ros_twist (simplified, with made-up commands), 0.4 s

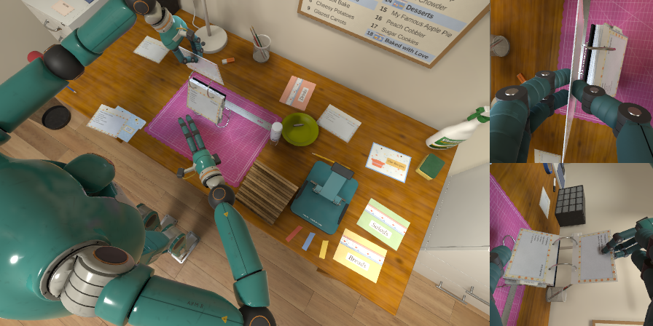R 398 -121 283, 46 87 -15, 18 7 98, 120, tips 0 -69 145, 12 68 146, -12 68 147. L 624 17 334, 30 -24 -92, -95 -9 -29, 0, tips 0 8 145, 12 -6 147, -12 -6 147. Base. Camera 218 -458 948, 28 20 -94, 55 -83 -1

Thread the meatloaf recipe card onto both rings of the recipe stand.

right_twist: {linear: {x: 0.000, y: 0.000, z: 0.000}, angular: {x: 0.00, y: 0.00, z: 0.00}}
right_gripper: {position: 0.120}
right_thumb: {thumb_x: 0.000, thumb_y: 0.000, thumb_z: 0.000}
right_index: {index_x: 0.000, index_y: 0.000, index_z: 0.000}
right_middle: {middle_x: 0.000, middle_y: 0.000, middle_z: 0.000}
left_twist: {linear: {x: -0.013, y: 0.001, z: 0.003}, angular: {x: 0.00, y: 0.00, z: 0.00}}
left_gripper: {position: 0.000}
left_thumb: {thumb_x: 0.000, thumb_y: 0.000, thumb_z: 0.000}
left_index: {index_x: 0.000, index_y: 0.000, index_z: 0.000}
left_middle: {middle_x: 0.000, middle_y: 0.000, middle_z: 0.000}
cmd_vel: {linear: {x: 0.000, y: 0.000}, angular: {z: 0.000}}
